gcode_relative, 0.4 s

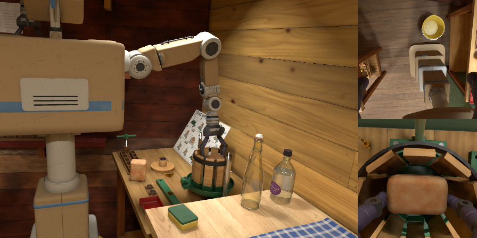R -2 -632 997, -25 -1 -97, -3 100 0, 72, tips 0 -45 146, 0 43 147. L 390 123 1412, 0 0 -100, 0 -100 0, 126, tips 0 75 146, 0 -74 147. Base. Camera -1060 -61 1476, 91 -34 -25, -33 -94 6

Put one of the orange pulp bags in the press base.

T1 G91 G1 X-3.9 Y0.1 Z-29.3 A0.0 B0.0 C0.0 S56.5
T2 G91 G1 X0.1 Y-0.3 Z0.0
